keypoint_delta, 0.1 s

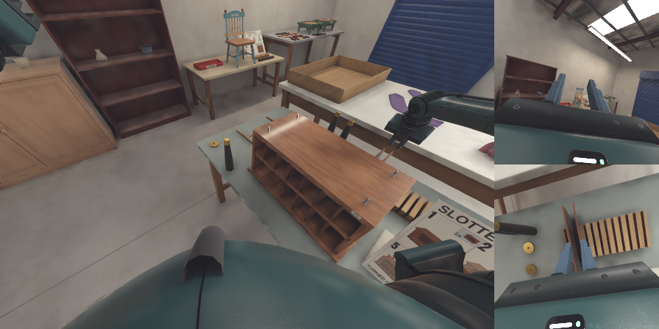R 572 416 494, 33 91 26, 61 0 -79, 16. L -346 -19 356, -8 -46 89, 100 0 9, 42. Base. Head -11 47. Camera 648, 0 73 68, 100 0 0

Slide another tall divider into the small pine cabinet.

R504527503 L500500500 B500500500
